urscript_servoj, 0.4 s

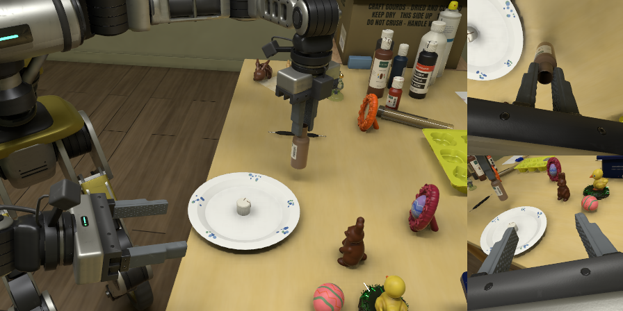R joints 77 29 -91 89 -37 18 -68, 515 84 142, 21 94 -26, 98 -22 0, 75. L joints 84 74 -75 94 89 -99 19, 426 426 131, 0 0 -100, 1 100 0, 18. Torso joints 308. Camera 879 -76 541, -65 48 -59, 60 80 0
servoj([1.3383, 0.5092, -1.5884, 1.5456, -0.6384, 0.3165, -1.1912]) # right
rq_move(81) # right
servoj([1.4630, 1.2884, -1.3136, 1.6354, 1.5514, -1.7276, 0.3342]) # left
rq_move(212) # left
set_torso([0.308])

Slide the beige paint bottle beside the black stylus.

servoj([1.3375, 0.5084, -1.5879, 1.5444, -0.6384, 0.3171, -1.1919]) # right
servoj([1.4207, 1.4519, -1.2992, 1.6093, 1.5570, -1.6977, 0.1475]) # left
rq_move(255) # left
